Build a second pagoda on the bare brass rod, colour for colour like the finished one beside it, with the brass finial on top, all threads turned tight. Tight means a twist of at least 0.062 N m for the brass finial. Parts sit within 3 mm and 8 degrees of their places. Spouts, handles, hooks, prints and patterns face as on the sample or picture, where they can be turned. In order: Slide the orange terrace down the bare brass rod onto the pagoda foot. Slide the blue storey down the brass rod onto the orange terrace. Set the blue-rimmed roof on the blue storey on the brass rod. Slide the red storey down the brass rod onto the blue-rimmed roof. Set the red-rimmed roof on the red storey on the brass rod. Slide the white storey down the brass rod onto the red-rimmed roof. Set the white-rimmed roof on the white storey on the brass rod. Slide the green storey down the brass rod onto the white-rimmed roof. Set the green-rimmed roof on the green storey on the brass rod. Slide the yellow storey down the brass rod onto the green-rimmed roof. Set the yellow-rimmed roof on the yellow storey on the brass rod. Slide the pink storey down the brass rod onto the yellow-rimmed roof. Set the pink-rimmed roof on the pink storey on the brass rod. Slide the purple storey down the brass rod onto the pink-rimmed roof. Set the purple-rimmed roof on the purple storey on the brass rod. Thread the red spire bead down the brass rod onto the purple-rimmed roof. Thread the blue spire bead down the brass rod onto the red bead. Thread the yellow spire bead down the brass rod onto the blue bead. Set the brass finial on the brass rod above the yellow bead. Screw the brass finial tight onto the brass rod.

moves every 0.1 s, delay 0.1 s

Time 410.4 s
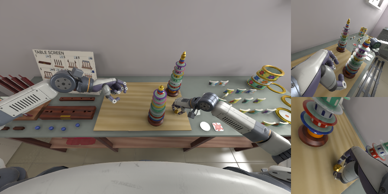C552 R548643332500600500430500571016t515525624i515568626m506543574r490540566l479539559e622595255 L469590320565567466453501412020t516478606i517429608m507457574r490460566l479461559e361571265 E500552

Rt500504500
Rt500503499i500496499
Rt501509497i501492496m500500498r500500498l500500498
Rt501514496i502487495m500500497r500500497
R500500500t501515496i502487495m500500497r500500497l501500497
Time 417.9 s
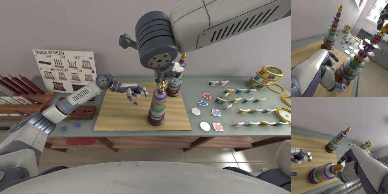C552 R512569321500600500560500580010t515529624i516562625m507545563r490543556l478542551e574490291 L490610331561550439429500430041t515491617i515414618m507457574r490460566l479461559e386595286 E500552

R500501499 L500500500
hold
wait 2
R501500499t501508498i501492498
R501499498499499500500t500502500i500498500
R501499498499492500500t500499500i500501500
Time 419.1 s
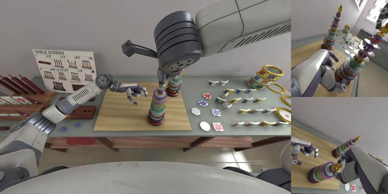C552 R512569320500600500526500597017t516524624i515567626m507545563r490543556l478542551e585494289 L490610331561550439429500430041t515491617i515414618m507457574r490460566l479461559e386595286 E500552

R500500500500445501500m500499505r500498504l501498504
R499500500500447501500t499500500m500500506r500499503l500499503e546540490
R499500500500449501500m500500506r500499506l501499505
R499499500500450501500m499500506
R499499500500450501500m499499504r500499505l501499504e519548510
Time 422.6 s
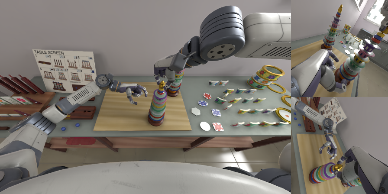C552 R512569320499600499439500580009t515529624i515563625m507545563r490542556l478541551e611520288 L490610331561550439429500430041t515491617i515414618m507457574r490460566l479461559e385595286 E500552

R501501500500556498500e452459515
R501501501500556498500
R501501501500556498500
R502501500500555498500e443472511
R502500499500544498500
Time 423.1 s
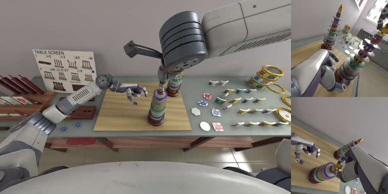C552 R512569320499600500529501596009t516529624i515563625m507545562r489542556l478542551e590503294 L490610331561550438429500430041t515491617i515414618m507457574r490460566l479461559e386595286 E500552

R501500499500531498500
R501500499500516499500
hold
R501500499500501500500
hold
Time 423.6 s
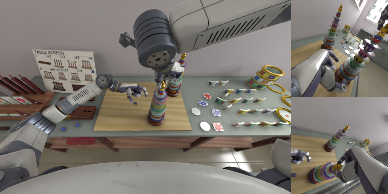C552 R512569320500600500562500579009t516529624i515563625m507545562r489542556l478542551e576497296 L490610331561550438429500430041t515491617i515414618m507457574r490460566l479461559e385595286 E500552

hold
Rt499510497i502489496r500501500
Rt500505499i501494499
R500501500500501500500t501500500i500500501r500499500
R500500499500496500500t500498500i499502500r500499500
R500501499500488500500t500496500i500504500
R501500500500474500500t499495500i500504499
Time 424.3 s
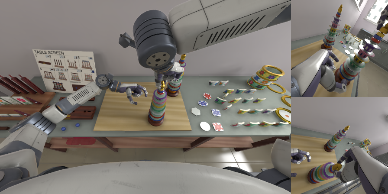C552 R512569320500600500561500579011t517528624i515564626m507545562r490542556l478542550e576497296 L490610331561550439429500430041t515491617i515414618m507457574r490460566l479461559e385595286 E500552

R500500500500459500500t500497500e540515493
R500500500500449501500t500499500i500502500m500499502r500500502l500499501
R500500500500445501500t499500500m500499506r500499504l501498505e557531487
R500500500500444501500i500501500r500498507l501499504
R500500500500443501500m500500506r500499506l501498504
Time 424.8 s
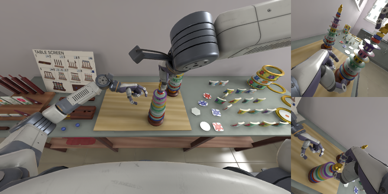C552 R512569320500600500489500599017t516524624i515569625m507544566r490541559l478540554e595506293 L490610331561550439429500430041t515491617i515414618m507457574r490460566l479461559e385595286 E500552

R499500500500445501500m500500502r500500504l501499504e540538486
R499499500500447501500m500500502r500500502l500500504
R499499500500449501500m500500502r500500502
R500500500500450501500r500500502
R500500501500450501500m500500502l501500501
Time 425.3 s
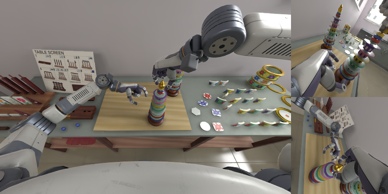C552 R512569320501600500420501560017t515524624i515570625m507543571r490540565l478539559e612523288 L490610331561550439429500430041t515491617i515414618m507457574r490460566l479461559e385595286 E500552

R500500501500449501500m500500502
R500500500500446501500m500500502
R500500500500444501500
R499500500500443501500e468516532
R499500500500444500500
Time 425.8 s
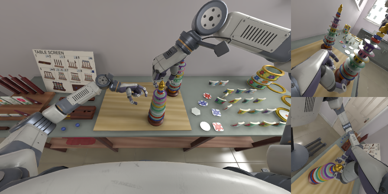C552 R512569320500600500403500476017t515524624i515570625m507543573r490540566l479539560e608536297 L490610331561550439429500430041t515491617i515414618m507457574r490460566l479461559e385595286 E500552

R500500499500444500500e458504530
R500500500500444500500
R501500500500446500500t500505500i500496500
R500500500501457500500e465500517
R500500500501470499500t500505500i500496500
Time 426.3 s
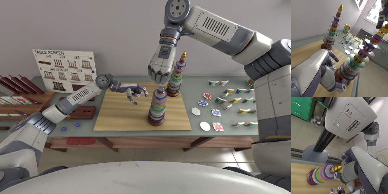C552 R512569319499600499470499405015t516526624i515568625m507543574r490540566l479539560e589541311 L490610331561550438429500430041t515491617i515414618m507457574r490460566l479461559e385595286 E500552

R500500500501483499500t499499500i500495500
R500500500500494499500t499504499i500497499r500500499l500500499
R500500500500507500500t500509498i501494498m500500498r500500497l500500498
R500500500500519500500t500512497i501492497m500500497l500500497
R500500499501535500500m500500497r500500497e529499487
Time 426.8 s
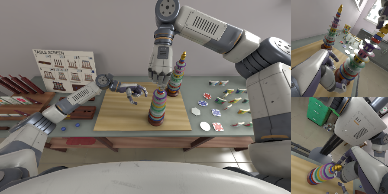C552 R512569320500600500487500401010t516528624i516563625m507543573r490540565l479539559e583540314 L490610331561550439429500430041t515491617i515414618m507457574r490460566l479461559e385595286 E500552

R500500499500547499500t501511497i501492498m500500497r500500497l501501498
R500499499500554499500m500500497r500500497l501501498e544495475
R500500499500556500500m500500497r500500497l501501498
R500500499500556500500m500500497r500500497l500500498e542489468
R500500499500556500500
